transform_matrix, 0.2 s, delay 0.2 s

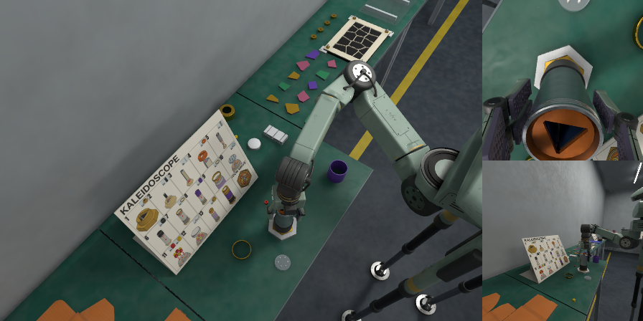R 521 233 94, 0 0 -100, 75 66 0, 69. Base. Camera 346 628 1088, 34 -40 -85, -79 -61 -3
matrix: -0.662 0.749 0.000 0.521 0.749 0.662 0.001 0.233 0.001 0.001 -1.000 0.094; gripper: 0.069
base: 0.000 0.000 0.000

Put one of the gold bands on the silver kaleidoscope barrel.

matrix: -0.662 0.749 0.002 0.524 0.749 0.662 0.002 0.229 0.000 0.003 -1.000 0.167; gripper: 0.080
